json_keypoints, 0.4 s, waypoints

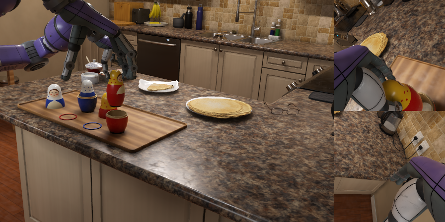R 377 -311 355, 0 0 -100, 100 0 0, 96, tips 15 -12 123, 21 106 124, 4 106 125, -13 107 122. L 540 216 214, 0 0 -100, -100 3 0, 35, tips 16 -20 124, 24 -70 125, 6 -70 125, -10 -43 56. Base. Camera 247 -991 523, 35 88 -33, 93 -36 4
{"right": {"points": [376.9, -311.1, 474.9, 318.6, -311.4, 355.0, 434.6, -311.2, 354.7], "thumb": [14.9, -12.0, 123.1], "index": [21.1, 105.6, 124.2], "middle": [3.9, 106.3, 125.3], "ring": [-12.5, 106.7, 121.6]}, "left": {"points": [539.9, 216.0, 333.7, 512.1, 217.0, 213.7, 567.3, 215.6, 213.6], "thumb": [15.8, -19.8, 124.3], "index": [23.7, -70.0, 125.1], "middle": [6.3, -70.0, 124.9], "ring": [-10.4, -42.9, 55.5]}, "base": [0.0, 0.0, 0.000]}

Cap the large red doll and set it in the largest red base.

{"right": {"points": [376.4, -310.7, 475.1, 318.1, -311.0, 355.2, 434.1, -310.8, 355.0]}, "left": {"points": [543.4, 211.8, 316.6, 523.6, 212.4, 196.5, 564.2, 211.3, 196.7], "thumb": [16.7, -38.7, 120.3], "index": [23.0, -61.6, 123.5], "middle": [6.3, -61.7, 122.3], "ring": [-10.4, -43.0, 55.4]}, "base": [0.1, 0.0, 0.000]}
